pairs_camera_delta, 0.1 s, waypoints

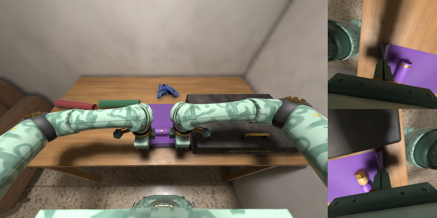R 67 153 496, 1 64 77, 1 77 -64, 2. L -79 156 494, -1 63 77, 0 -77 63, 2. Base. Head 0 50. Camera 529, 0 -64 -77

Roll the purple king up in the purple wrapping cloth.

R: position x=+0 y=-11 z=-6 rotation rx=-0.4 ry=+0.6 rz=+0.4 grip=-2 | L: position x=+0 y=-12 z=-7 rotation rx=-0.3 ry=-0.5 rz=+0.2 grip=-2 | base forward=+0 left=+0 turn_left=+0.0 | head pan=-0.1 tilt=+0.0
